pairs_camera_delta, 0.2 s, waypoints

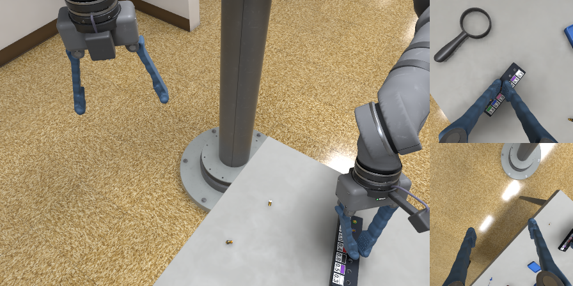R -158 -75 566, 0 61 79, 98 -15 11, 124. L 255 188 596, 6 84 54, -98 15 -12, 3. Camera 628, 0 -61 -79

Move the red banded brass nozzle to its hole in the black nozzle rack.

L: position x=+0 y=+3 z=+3 rotation rx=-0.4 ry=-0.1 rz=+0.0 grip=+1
